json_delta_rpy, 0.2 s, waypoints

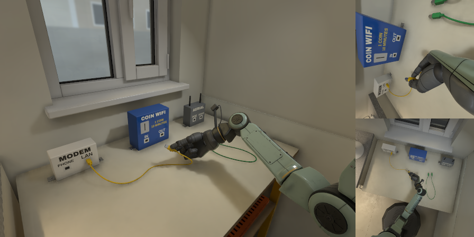R 611 118 82, 26 96 -10, 50 -22 -84, 0, tips 21 43 148, 22 69 150, 8 54 75, -13 52 68. Base. Camera 102 434 472, 77 -49 -40, -53 -85 3

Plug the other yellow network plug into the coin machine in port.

{"arm": {"position": {"x": 41.4, "y": -0.4, "z": -9.9}, "rotation": {"roll": 5.1, "pitch": 13.6, "yaw": -8.4}, "thumb": {"thumb_x": 1.9, "thumb_y": 15.7, "thumb_z": -5.0}, "index": {"index_x": 2.4, "index_y": -15.7, "index_z": -5.9}, "middle": {"middle_x": -0.1, "middle_y": 0.1, "middle_z": 0.8}, "ring": {"ring_x": 0.0, "ring_y": -0.9, "ring_z": -0.1}}, "base": {"forward": 0.7, "left": 0.0, "turn_left": 0.0}}
